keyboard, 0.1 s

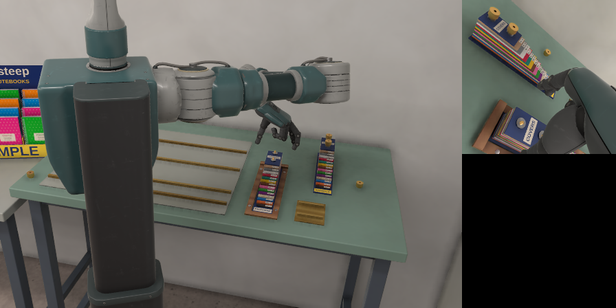R 169 667 1309, 2 100 -2, 98 -3 -21, 96, tips 16 -12 123, 23 103 125, 6 101 125, -10 41 66, -21 39 60. Base. Camera 768, 2 48 88, 100 -4 0

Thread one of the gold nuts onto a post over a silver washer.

-
